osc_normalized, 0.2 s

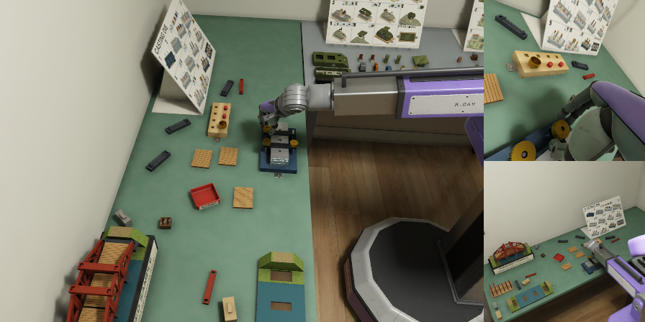R 724 -140 77, -2 0 -100, 53 -85 -1, 29, tips 14 25 122, 24 68 123, 6 69 122, -8 29 71, -17 30 62. Base. Camera 758 807 975, 3 -66 -75, -100 -7 2

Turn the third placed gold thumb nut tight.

[-0.005, -0.002, -0.002, 0.002, -0.005, 0.630, 0.35, 0.000, 0.000, 0.000, 0.000, 0.000, 0.000, 0.000, 0.000, 0.000, -0.003, 0.004, 0.011, 0.000, 0.002, 0.018, 0.000, 0.000, 0.000]
